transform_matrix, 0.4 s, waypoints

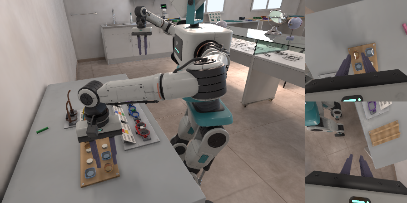R 319 -369 220, 0 0 -100, 97 -23 0, 28. L 464 456 57, 0 0 -100, 98 22 1, 42. Base. Camera 318 915 534, -4 -88 -48, -100 6 -3
right matrix: 0.226 0.974 -0.003 0.319 0.974 -0.226 0.004 -0.369 0.003 -0.004 -1.000 0.220; gripper: 0.028
left matrix: -0.219 0.976 0.005 0.464 0.976 0.219 0.002 0.456 0.001 0.005 -1.000 0.057; gripper: 0.042
base: 0.000 0.000 0.000

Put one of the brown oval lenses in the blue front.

right matrix: 0.220 0.975 -0.004 0.319 0.975 -0.220 0.007 -0.370 0.006 -0.006 -1.000 0.220
left matrix: -0.250 0.968 -0.003 0.463 0.968 0.250 0.001 0.453 0.001 -0.002 -1.000 0.033
